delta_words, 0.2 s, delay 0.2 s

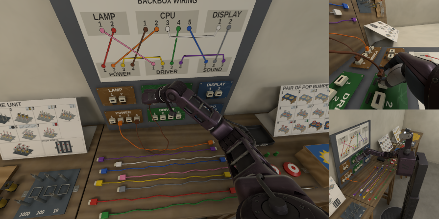R -74 410 487, -12 74 66, -99 -7 -10, 8, tips 12 26 105, 13 53 105, 6 38 52, -8 36 47, -18 36 42. Base. Head -23 43. Camera 1526, 0 68 73, 100 0 0

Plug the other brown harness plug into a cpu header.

R up 1 away 7 tipaway 1 ccw 1 close 8t501512496i501489497m500500500r500500500l500500500
